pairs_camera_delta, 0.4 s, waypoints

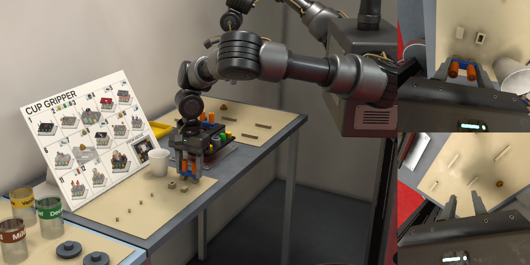R 113 -189 1925, 0 93 38, -44 -34 83, 36. L -28 112 1559, 0 93 38, -85 -20 48, 55. Base. Camera 728, 0 -92 -38

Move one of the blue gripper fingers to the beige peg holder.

R: position x=+0 y=+0 z=+0 | L: position x=+0 y=+4 z=+2 grip=-6 | base forward=+0 left=+0 turn_left=+0.0
